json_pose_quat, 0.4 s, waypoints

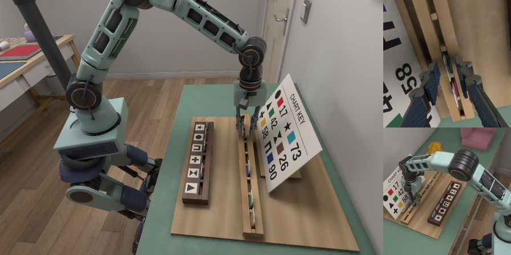R 557 -136 68, 1 -1 -100, -97 26 -1, 28. Camera 333 -673 592, 4 75 -66, 99 -14 -9
{"arm": {"position": [0.557, -0.136, 0.068], "rotation": [0.001, -0.608, 0.794, -0.006], "gripper": 0.028}}

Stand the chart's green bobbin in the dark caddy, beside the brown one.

{"arm": {"position": [0.557, -0.136, 0.069], "rotation": [-0.001, -0.607, 0.795, -0.005], "gripper": 0.001}}
